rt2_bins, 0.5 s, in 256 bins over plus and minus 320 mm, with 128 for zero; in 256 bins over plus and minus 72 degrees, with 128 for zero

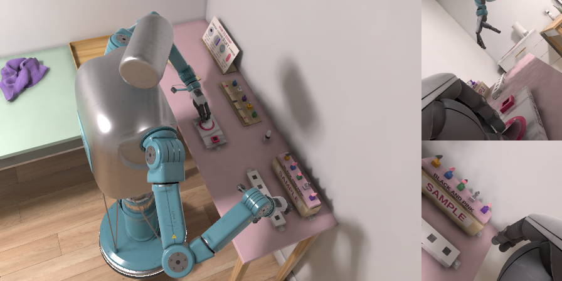R 364 -436 1003, 0 0 -100, 100 0 0, 96, tips 15 -12 123, 21 106 124, 4 106 125. L 379 164 839, 8 -52 -85, -13 84 -53, 4, tips 16 -36 125, 21 -54 125, 4 -55 125. Base. Camera -157 -846 2213, 30 51 -80, 91 -40 9

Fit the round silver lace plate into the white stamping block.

0 128 128 128 128 128 128 0 128 128 128 128 128 128 128 128 128 128 128 128 128 128 128 205 128 131 128 128 124 128 128 124 128 128 128 128
